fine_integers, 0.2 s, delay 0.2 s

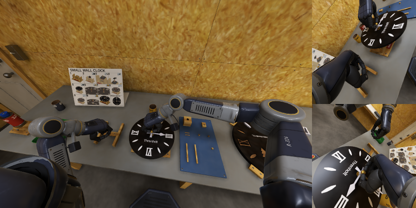R 406 80 127, -1 2 -100, -21 98 2, 4, tips 19 33 106, 18 59 108, 7 45 69, -10 42 62, -22 41 55. L 331 303 144, 0 0 -100, -82 57 0, 0, tips 17 -40 106, 19 -51 108, 7 -44 68, -10 -41 60, -22 -40 55. Base. Camera 115 13 634, 70 10 -70, 15 -99 0
40612,8008,12700,3276,-31208,-351,357,1923,3335,10595,1829,5904,10763,671,4481,6932,-992,4193,6197,-2205,4080,5544,33136,30312,14354,14599,-27811,67,0,1740,-3964,10580,1930,-5089,10791,675,-4365,6770,-983,-4108,6040,-2178,-3984,5472,0,0,0

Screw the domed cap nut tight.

40524,8033,12692,3280,-31220,-365,444,884,3357,10523,2893,5912,10700,671,4480,6853,-993,4193,6212,-2188,4080,5546,33111,30301,14369,14603,-27819,54,52,1810,-4178,10556,1974,-4830,10660,673,-4381,6722,-992,-4104,6048,-2119,-4018,5421,-1,9,0
